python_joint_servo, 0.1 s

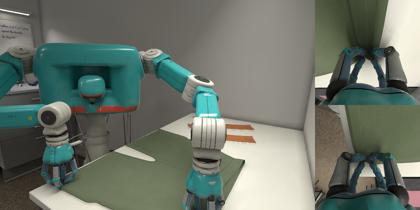R joints 56 24 -66 99 59 -94 77, 388 -63 811, 1 0 -100, 100 3 1, 18, tips 0 -15 120, 14 0 121, 0 16 121, -19 0 122. L joints 63 37 -59 50 73 -80 -67, 592 313 812, 1 0 -100, -2 100 0, 22, tips 0 18 122, 14 0 120, 0 -17 121, -19 0 123. Torso joints 452. Base. Camera 977 125 1177, -96 18 -21, 18 98 2
right.servo_j([0.979, 0.426, -1.145, 1.728, 1.029, -1.642, 1.347])
right.gripper.move(0.018)
right.move_thumb(0.000, -0.015, 0.120)
right.move_index(0.014, 0.000, 0.121)
right.move_middle(0.000, 0.016, 0.121)
right.move_ring(-0.019, 0.000, 0.122)
left.servo_j([1.102, 0.645, -1.033, 0.865, 1.272, -1.394, -1.169])
left.gripper.move(0.022)
left.move_thumb(0.000, 0.018, 0.122)
left.move_index(0.014, 0.000, 0.120)
left.move_middle(0.000, -0.017, 0.121)
left.move_ring(-0.019, 0.000, 0.123)
torso.move(0.452)
base.move(0.000, 0.000, 0.000)

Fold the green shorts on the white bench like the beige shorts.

right.servo_j([0.975, 0.423, -1.151, 1.723, 1.025, -1.637, 1.346])
right.gripper.move(0.034)
right.move_thumb(0.000, -0.022, 0.123)
right.move_index(0.021, 0.000, 0.123)
right.move_middle(0.000, 0.021, 0.123)
right.move_ring(-0.020, 0.000, 0.123)
left.servo_j([1.098, 0.641, -1.035, 0.854, 1.273, -1.389, -1.177])
left.gripper.move(0.033)
left.move_thumb(0.000, 0.021, 0.124)
left.move_index(0.021, 0.000, 0.123)
left.move_middle(0.000, -0.021, 0.123)
base.move(0.000, 0.000, -0.001)
